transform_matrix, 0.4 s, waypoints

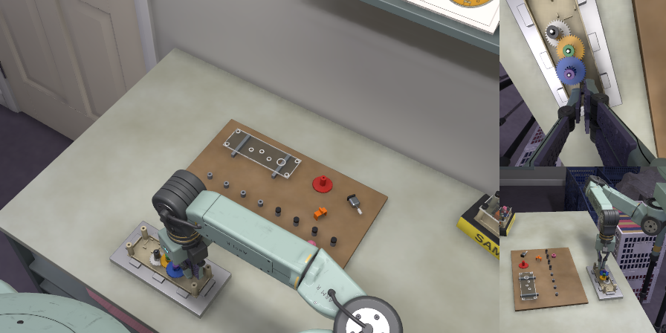R 508 183 64, 0 0 -100, 98 -20 0, 3. Base. Camera 148 -277 1148, 46 40 -80, 66 -75 1
matrix: 0.201 0.980 0.003 0.508 0.980 -0.201 -0.001 0.183 0.000 0.003 -1.000 0.064; gripper: 0.003
base: 0.000 0.000 0.000

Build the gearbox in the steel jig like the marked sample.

matrix: 0.202 0.979 0.004 0.508 0.979 -0.202 -0.001 0.183 -0.001 0.004 -1.000 0.064; gripper: 0.018
